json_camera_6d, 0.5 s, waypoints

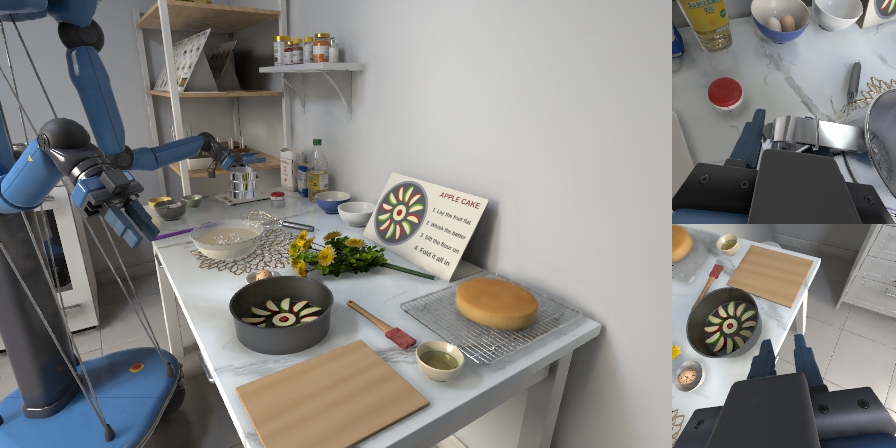R -337 20 688, 65 76 -6, -43 30 -85, 25. L -328 -177 1556, 77 61 20, -2 33 -94, 44. Base. Camera 502, 0 -94 -34
{"right": {"position": [-0.337, 0.020, 0.688], "rotation": [0.629, -0.574, -0.524, -0.431, 0.304, -0.850], "gripper": 0.025}, "left": {"position": [-0.328, -0.177, 1.556], "rotation": [0.643, -0.718, -0.266, -0.022, 0.330, -0.944], "gripper": 0.044}, "base": [0.000, 0.000, 0.000]}

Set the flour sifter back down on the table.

{"right": {"position": [-0.337, 0.020, 0.688], "rotation": [0.629, -0.575, -0.524, -0.431, 0.304, -0.850], "gripper": 0.025}, "left": {"position": [-0.349, -0.125, 1.653], "rotation": [0.645, -0.738, -0.198, 0.088, 0.329, -0.940], "gripper": 0.040}, "base": [0.000, 0.000, 0.000]}
